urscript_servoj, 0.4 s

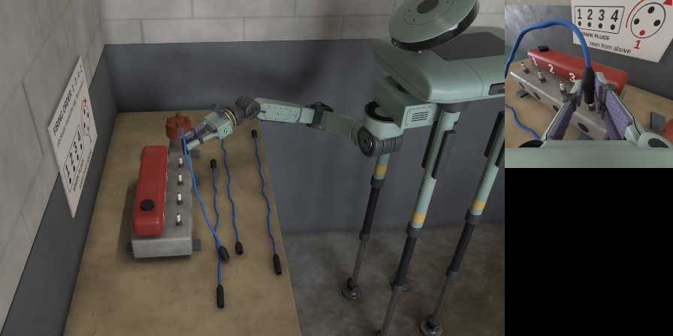R joints 85 71 -71 113 -104 38 -1, 834 -161 177, 91 35 -23, 37 -93 5, 18. Torso joints 580. Base. Camera 1009 1198 1091, -22 -77 -60, -96 27 2
servoj([1.4761, 1.2388, -1.2365, 1.9646, -1.8072, 0.6571, -0.0175])
rq_move(216)
set_torso([0.580])
set_base([0.000, 0.000, 0.0000])

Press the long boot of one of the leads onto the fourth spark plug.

servoj([1.4386, 1.1737, -1.2295, 1.9388, -1.9298, 0.5807, 0.0663])
rq_move(255)
set_base([0.000, 0.000, 0.0001])
